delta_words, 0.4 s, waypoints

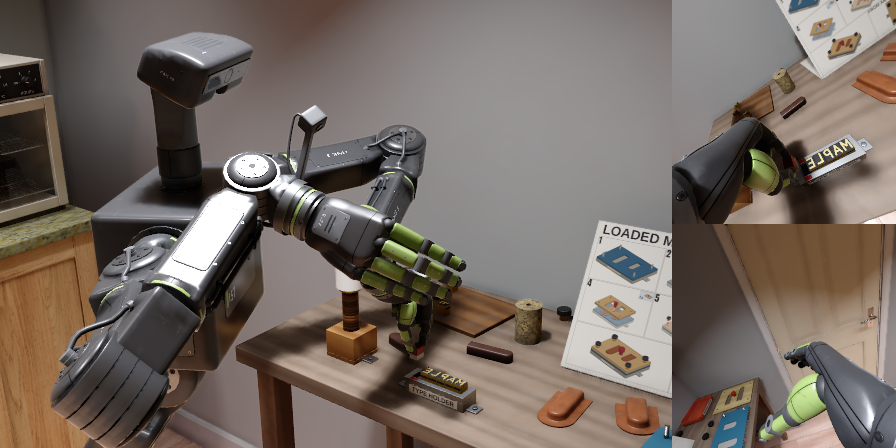R 92 370 933, 82 53 21, 33 -15 -93, 96, tips 15 -12 123, 21 106 124, 4 106 125, -13 107 122, -28 104 102. L 115 721 1415, 7 100 -5, -64 0 -77, 7, tips 15 -31 124, 16 -61 125, 7 -45 63, -10 -42 56, -22 -42 51. Base. Camera 810, -1 33 94, 100 4 0

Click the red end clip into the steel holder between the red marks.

R up 1 away 1 tipaway 0t500500500 L left 2 down 19 near 3 tipaway 0 close 7t502482494i502517493r500500500l500500500
